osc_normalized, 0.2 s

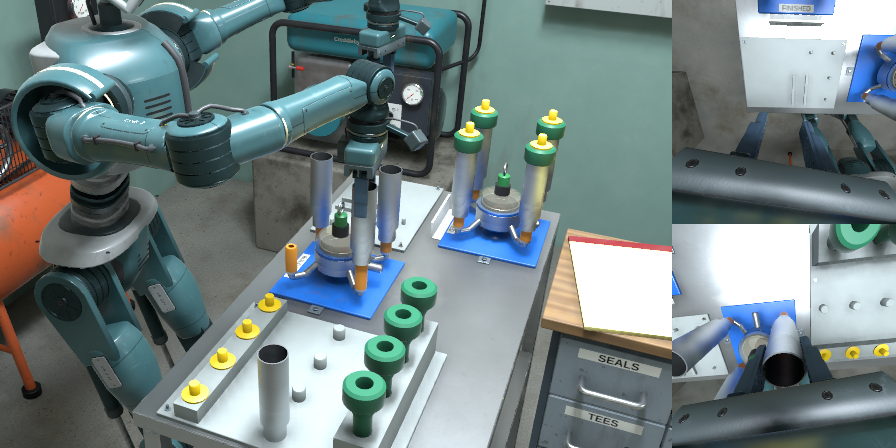R 509 -132 205, 0 0 -100, -8 -100 0, 41. L 479 271 272, 1 -1 -100, -40 -92 0, 42. Base. Camera 650 -1209 783, -15 86 -49, 98 18 2

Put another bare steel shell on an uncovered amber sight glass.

[0.000, -0.002, -0.069, 0.000, 0.000, 0.000, 0.43, 0.000, 0.000, 0.000, 0.000, 0.000, 0.000, 0.23, 0.000, 0.000, 0.000]
